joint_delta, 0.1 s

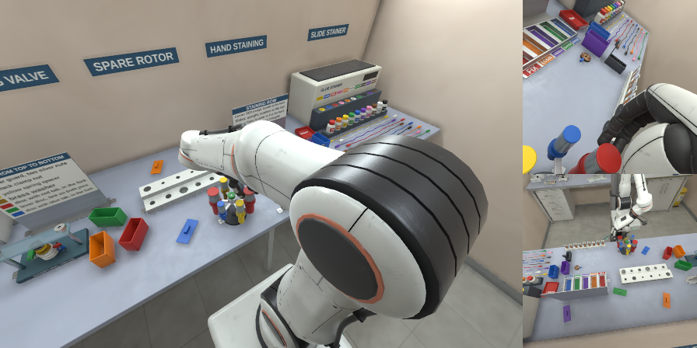R joints -7 -10 130 -64 83 90, 435 -93 149, 1 0 -100, 0 -100 0, 32, tips 20 41 176, 34 94 178, 9 94 177, -14 61 80, -31 59 72. Torso joints 432. Base. Head -32 45. Camera 10 114 702, 60 -37 -70, -52 -85 0

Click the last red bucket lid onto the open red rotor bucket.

R499493493499515483485t505535488i496482495m500484494r499500500l501500500 B500500500
